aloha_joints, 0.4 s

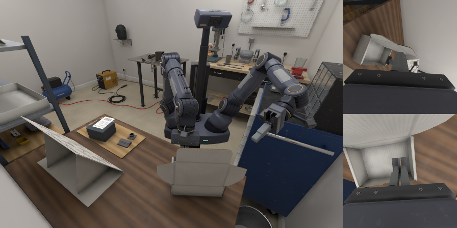R joints -44 32 -31 86 -9 58 21, 529 -94 132, 26 -1 -97, -1 -100 1, 4. L joints 4 12 4 87 36 51 15, 556 150 289, 53 -69 -50, 30 -40 87, 0. Torso joints 442. Base. Camera 986 -113 640, -84 -7 -53, -9 100 1
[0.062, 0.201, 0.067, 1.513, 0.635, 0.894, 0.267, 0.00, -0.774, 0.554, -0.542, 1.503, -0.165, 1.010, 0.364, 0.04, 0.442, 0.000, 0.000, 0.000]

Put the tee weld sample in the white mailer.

[0.062, 0.201, 0.067, 1.513, 0.635, 0.895, 0.267, 0.00, -0.720, 0.749, -0.471, 1.380, -0.110, 0.941, 0.352, 0.00, 0.442, 0.000, 0.000, 0.000]
